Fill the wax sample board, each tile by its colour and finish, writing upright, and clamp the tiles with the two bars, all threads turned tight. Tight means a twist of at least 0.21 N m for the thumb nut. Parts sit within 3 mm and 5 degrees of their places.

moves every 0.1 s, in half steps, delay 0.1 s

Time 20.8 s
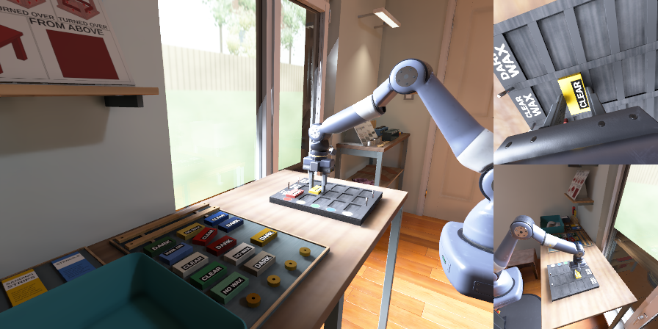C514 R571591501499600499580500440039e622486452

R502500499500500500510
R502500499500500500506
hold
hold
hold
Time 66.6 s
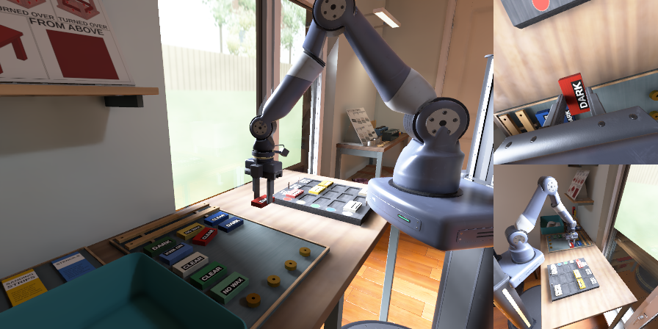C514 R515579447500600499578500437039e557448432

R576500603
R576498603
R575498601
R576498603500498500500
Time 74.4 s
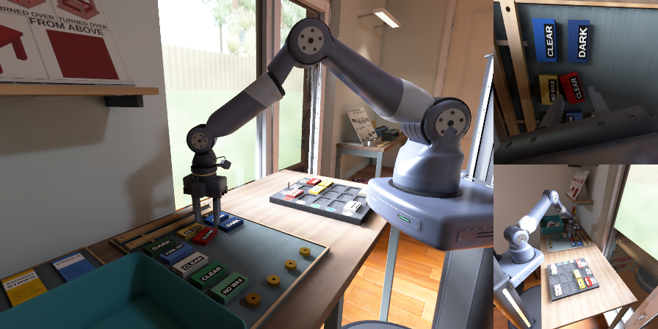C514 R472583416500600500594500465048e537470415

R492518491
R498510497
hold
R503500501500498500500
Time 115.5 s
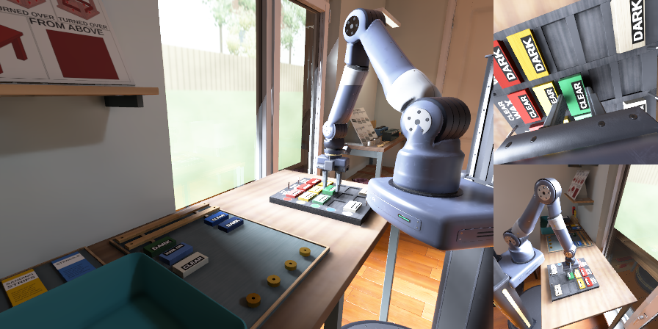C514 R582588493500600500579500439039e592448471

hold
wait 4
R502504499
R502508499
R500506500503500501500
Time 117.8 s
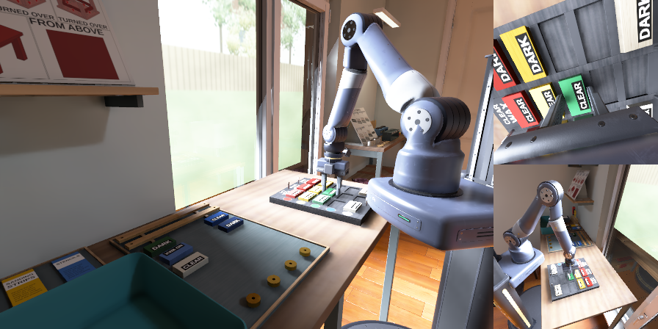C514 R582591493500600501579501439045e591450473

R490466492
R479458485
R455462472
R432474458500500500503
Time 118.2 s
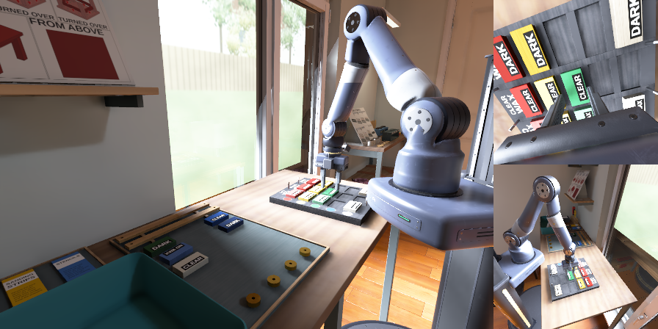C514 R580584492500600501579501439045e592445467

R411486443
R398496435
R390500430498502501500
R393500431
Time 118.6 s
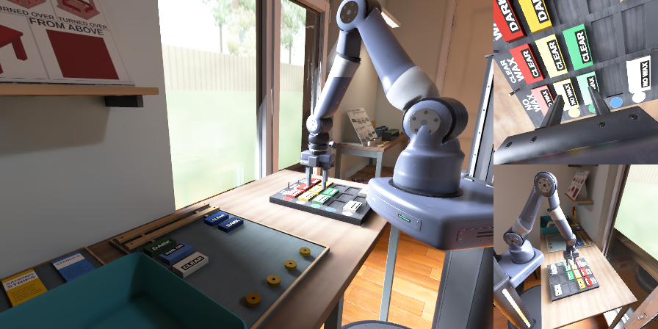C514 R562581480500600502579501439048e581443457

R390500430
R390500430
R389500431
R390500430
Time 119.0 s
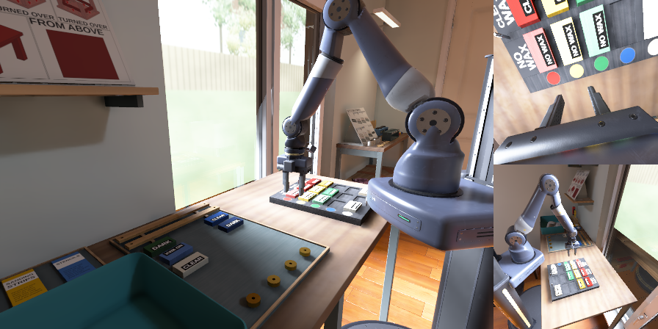C514 R538581465500600501579500439048e567445446

R392500432
R393500434498502501500
R389500431
R390500430
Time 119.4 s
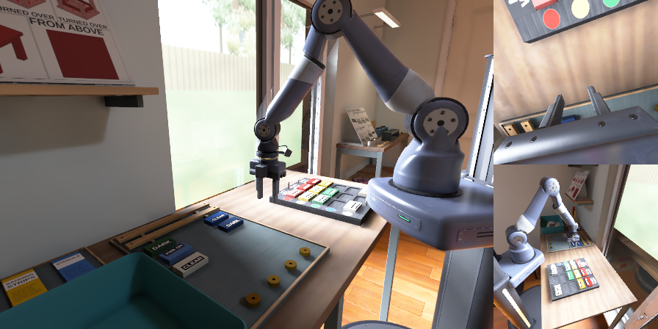C514 R514581450500600501578500438048e556450435

R392500432
R393498434
R393498434
R393498431
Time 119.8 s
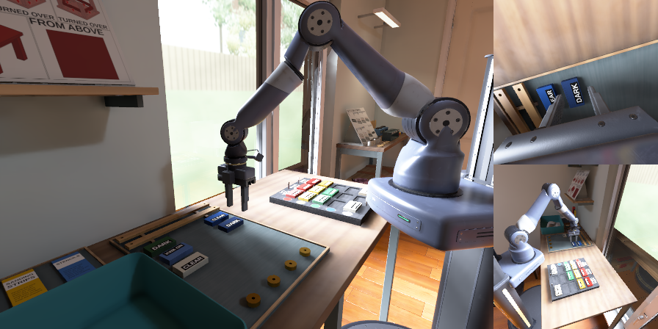C514 R490581435500600500578500438048e546459425

R393500431
R397500436499502503500
R405498442
R415498446
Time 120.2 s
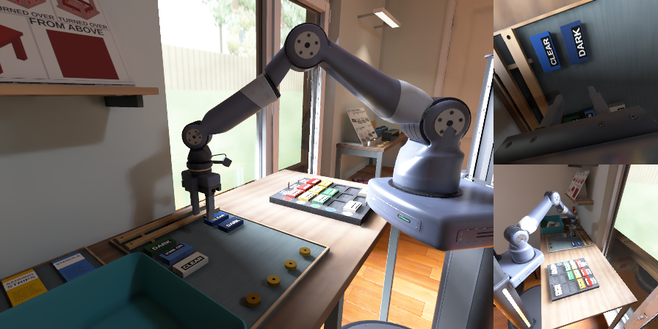C514 R464581418500600500578500437048e534477415

R426504452
R438512464
R451520472
R465526480
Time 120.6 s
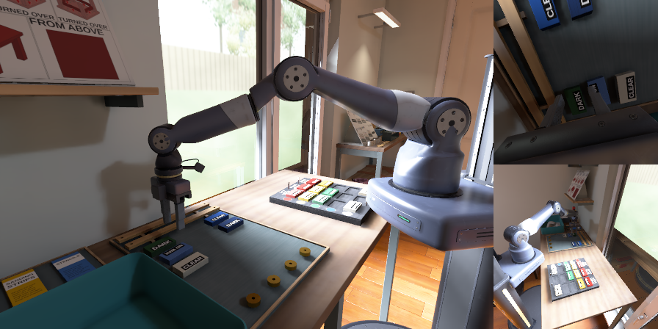C514 R450582409500600500578500437048e529491411

R480524487
R490518492
R497508499
R500504500500500500500
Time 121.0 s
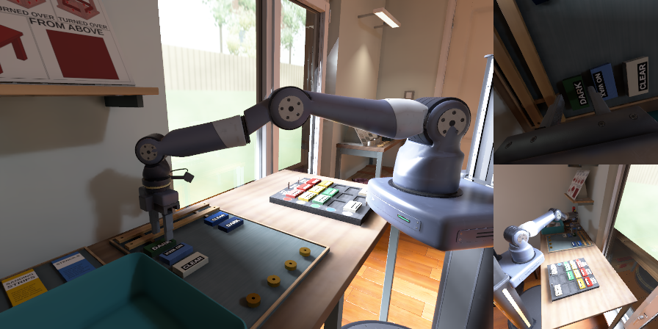C514 R445587406500600500578500437048e526505409

hold
hold
hold
hold
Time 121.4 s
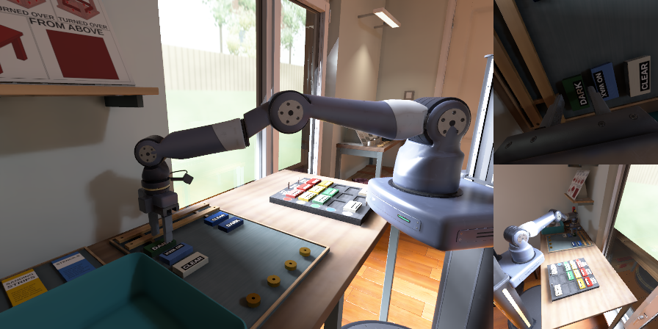C514 R444588406500600500578500437048e526507409

hold
hold
R504498502
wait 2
R503498501
hold
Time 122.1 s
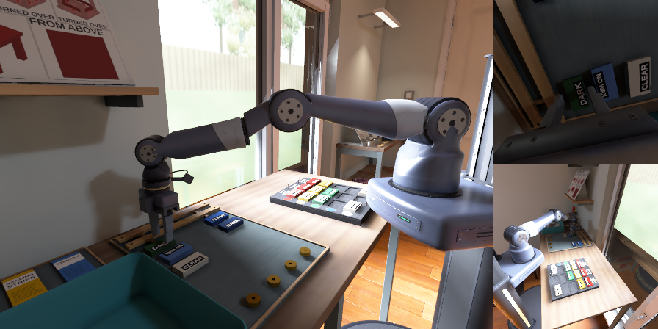C514 R445588406500600500578500437048e526506410

hold
R503508501
R502516499
R500520500
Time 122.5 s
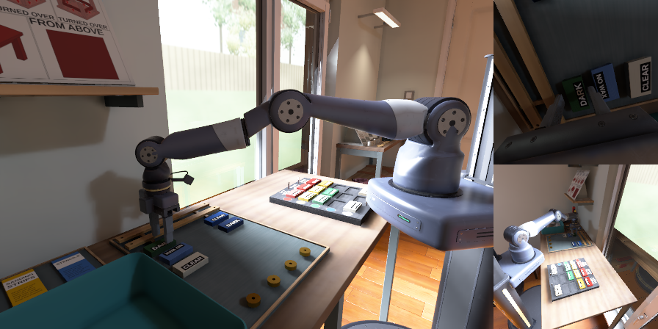C514 R445590406500600500578500437048e526506409

R500518500
R503514501
R501506502
hold
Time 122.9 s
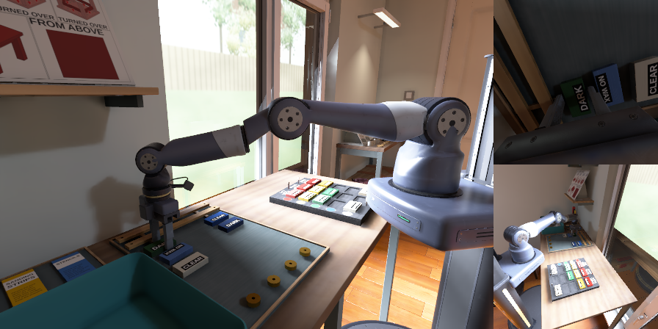C514 R445593406500600500578500437048e526510409

R503500501
R503500501
R503500501500500500482
hold
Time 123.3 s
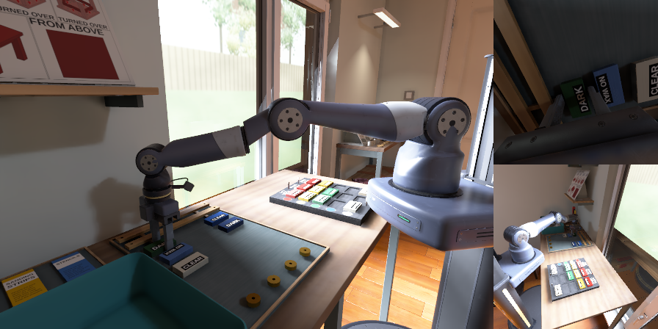C514 R445594406500600500578500437047e526511409

hold
hold
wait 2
R503488501
R504476502
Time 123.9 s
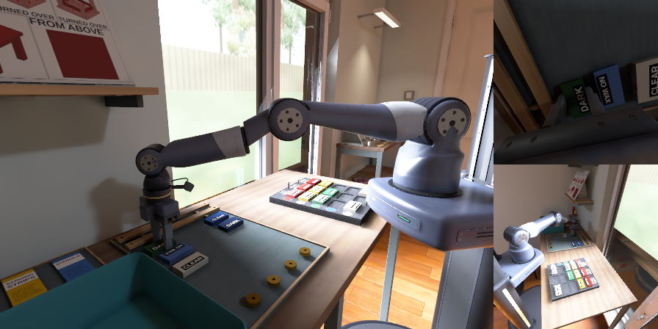C514 R445594406500600500578500437039e526511409

R518456512
R535444525
R558442538
R577452553
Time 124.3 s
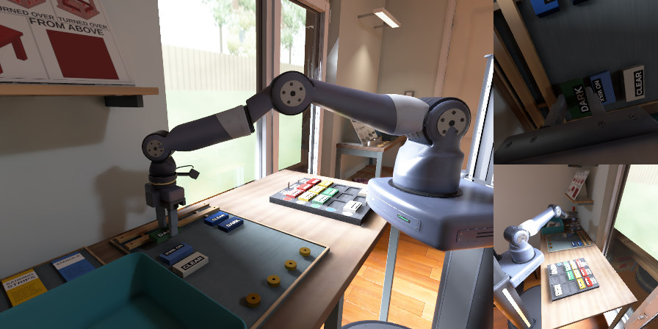C514 R451583410500600500578500437039e529489412

R595466565
R605486570
R610496574
R610498574499498498500
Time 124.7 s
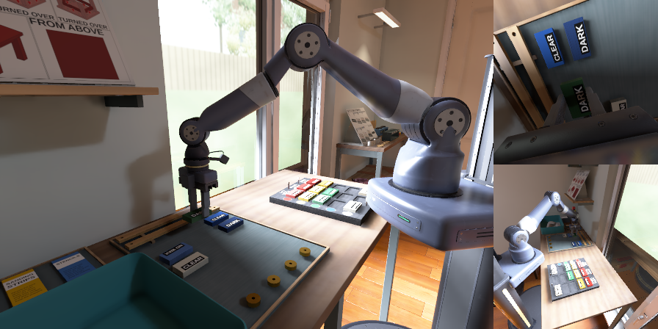C514 R473579426499600500578501437039e539467420

R610498574
R611498576
R610500574
R611500576
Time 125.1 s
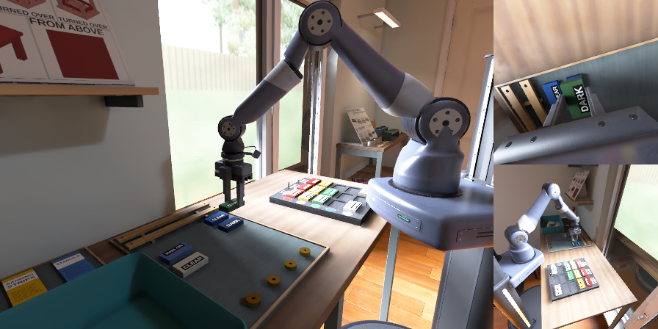C514 R494578440499600500578500438039e547457427

R608498575
R611498576
R610500574
R607500573502498499500
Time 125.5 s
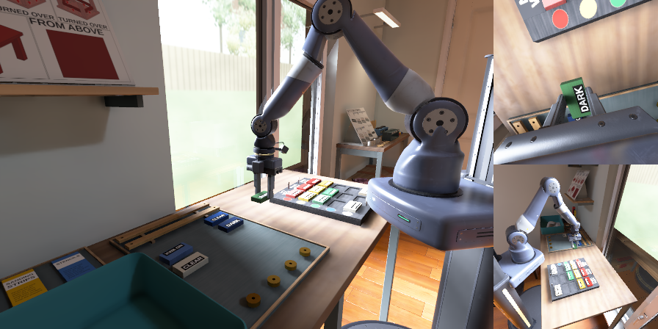C514 R517578457499600499578500438039e558449438

R608500575
R607500573
R608500575
R607498573
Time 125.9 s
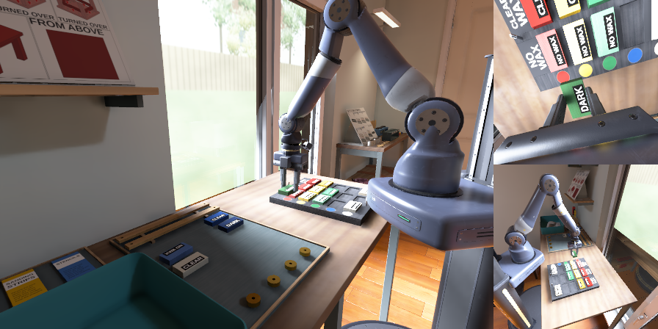C514 R541579473499600500579501438039e570444448

R606498575
R609500577
R609500577
R604500573
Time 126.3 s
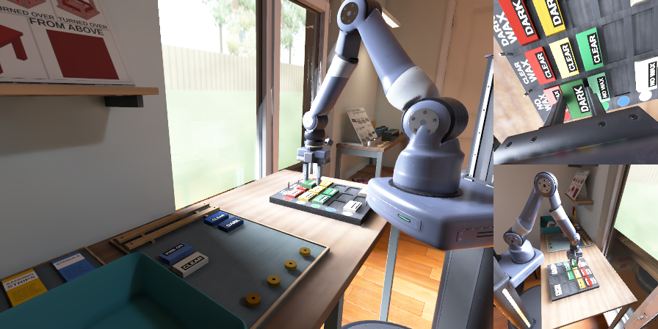C514 R565579490499600500579501438039e584443459

R601500571499498498500
R592500564
R578506557
R564516547502500499500
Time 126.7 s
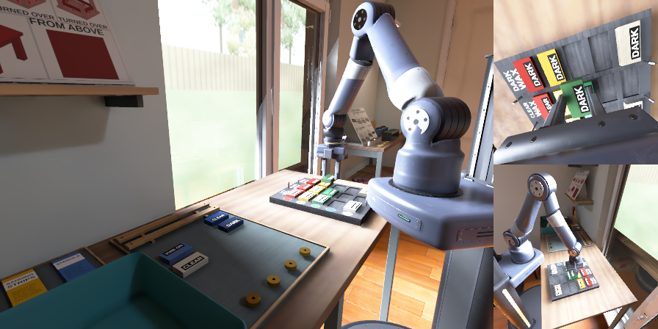C514 R586579504499600499579500439039e597444468

R550526537
R539534527
R524530518
R511522510
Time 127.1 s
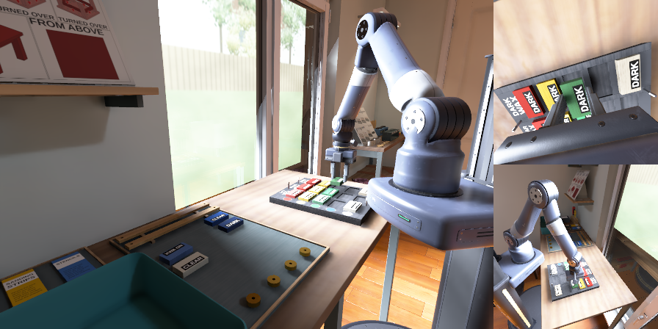C514 R596585512499600500579500439039e604449476

R504512502
R502506499
hold
hold
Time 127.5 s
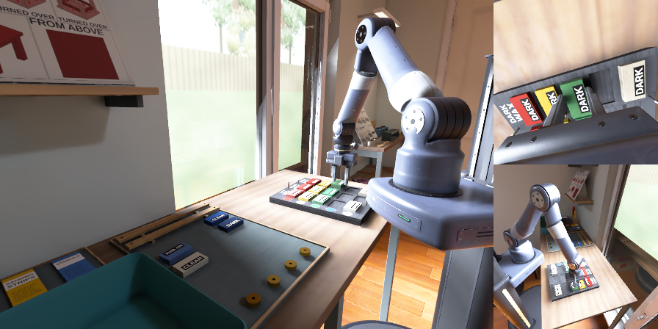C514 R597587513500600500579500439039e604451478

hold
hold
R499500498
R496500498
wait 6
R500504500
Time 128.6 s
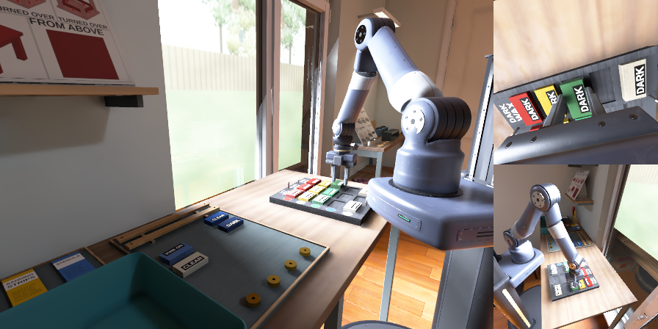C514 R597588512500600500579500439039e604452478

R501508497502500499500
R501506497
R499504498
R500506500
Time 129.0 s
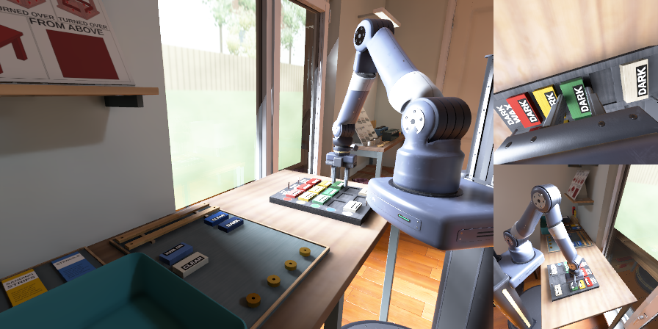C514 R597589512500600501579500439039e604452479

R500506500
R500506500
R499504498
R501502497
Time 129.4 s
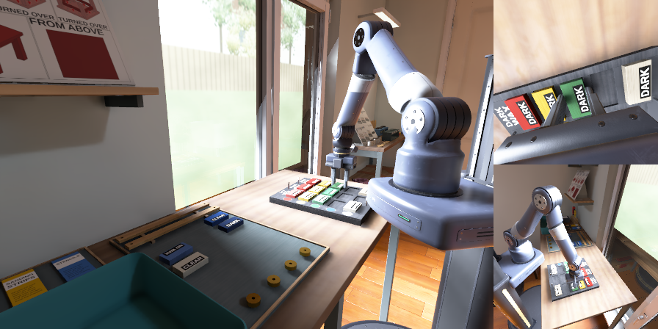C514 R597591512500600501579500439039e604453480

hold
hold
R499500498500500500510
R499500498500500500506
hold
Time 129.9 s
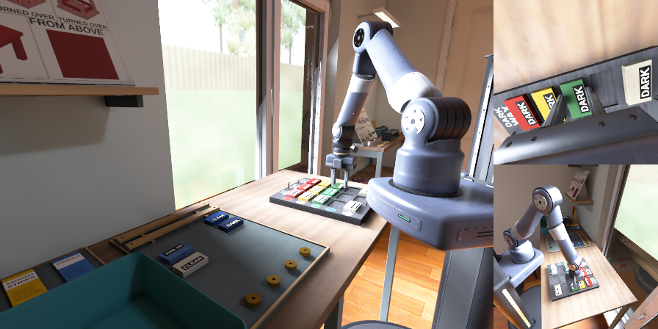C514 R597591512500600501579500439041e604454480

hold
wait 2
R500490500
R499480498
R494466494
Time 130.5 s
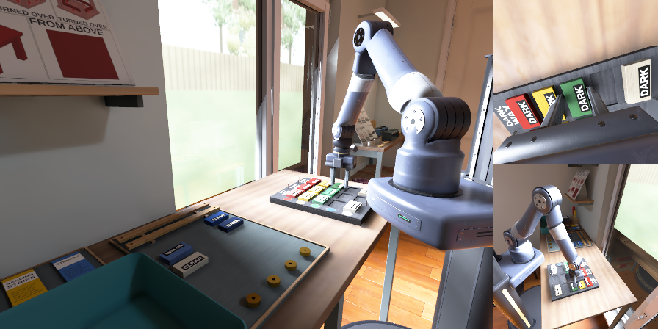C514 R597589512500600501579500439045e604453480

R483456489500500500503
R459462477
R436476463
R410488449
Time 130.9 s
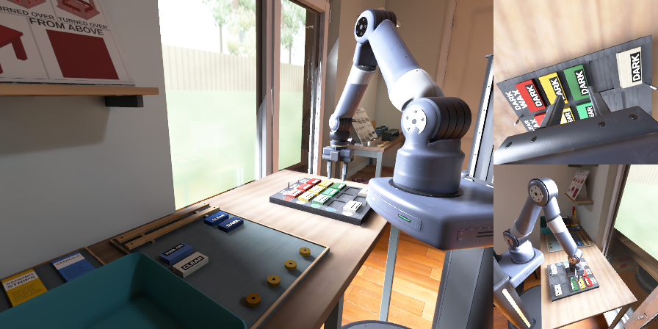C514 R590582509500600501579500439048e602447474

R393496441
R387500435
R383500433
R383500433498502501500
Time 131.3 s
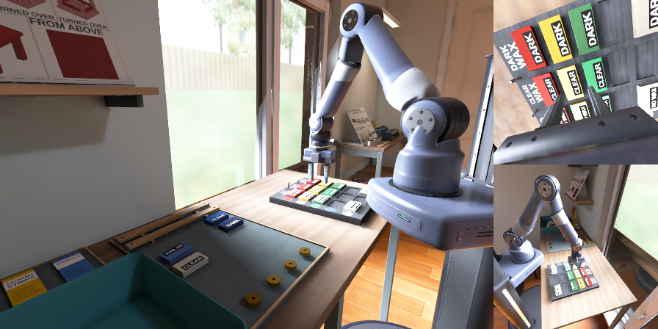C514 R567581496501600501579500439048e588445466

R384500435
R382500436
R382500436
R384500435501502502500
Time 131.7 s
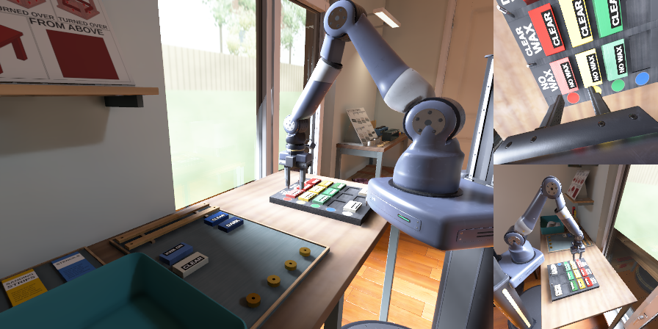C514 R542581482501600500579500438048e573447456

R384500435
R385498436
R386500438
R382500436
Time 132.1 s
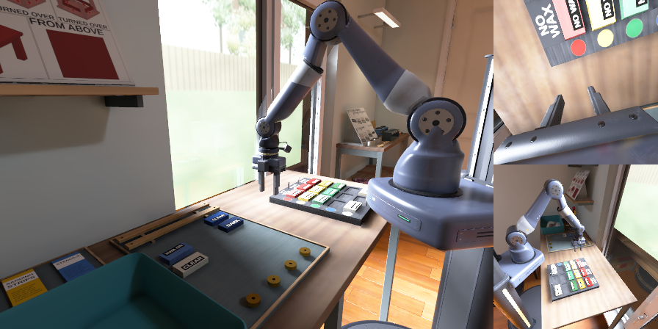C514 R516581467501600501578500438048e560451446

R386500438498502501500
R395498442
R406500447
R417504453
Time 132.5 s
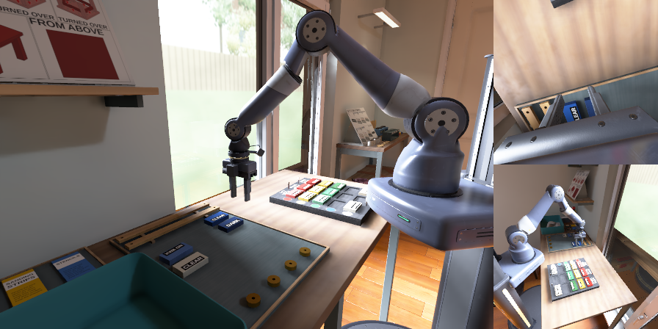C514 R492581454501600500578500437048e548459437

R433510463
R448518472
R463526479
R477526486
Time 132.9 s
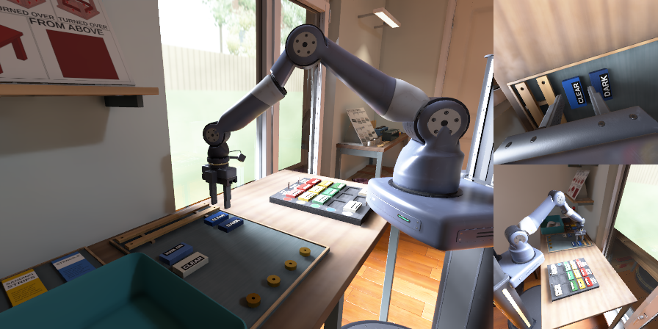C514 R478584446501600500578500437048e541468432

R488520493
R496510498
hold
R501500502
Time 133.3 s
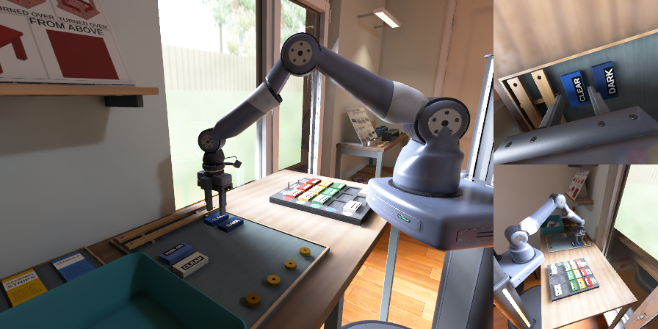C514 R476588445500600500578500437048e538473431

hold
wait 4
R504498500
R506498501
hold
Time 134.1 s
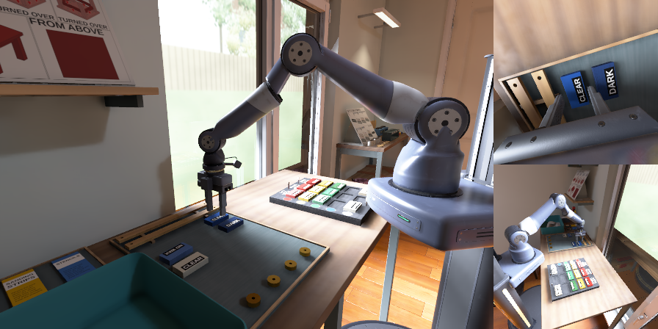C514 R476588445500600500578500437048e538473431

hold
hold
R502506499
R503516501
R503520501
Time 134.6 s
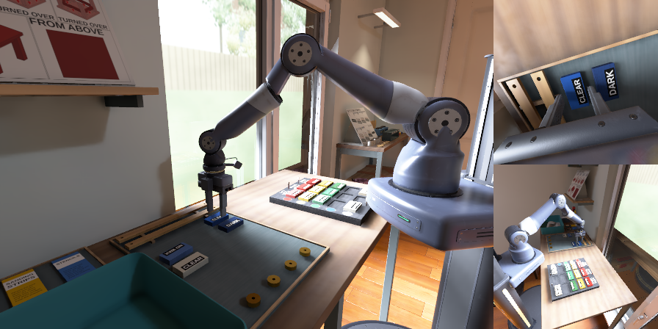C514 R476589445500600500578500437048e537473431

R503518501
R502514499
R502508499
hold
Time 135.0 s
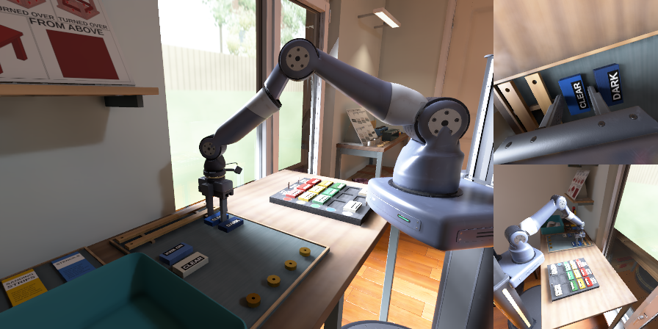C514 R476593445500600500578500437048e536476432

hold
hold
R501498502500500500482
hold
hold
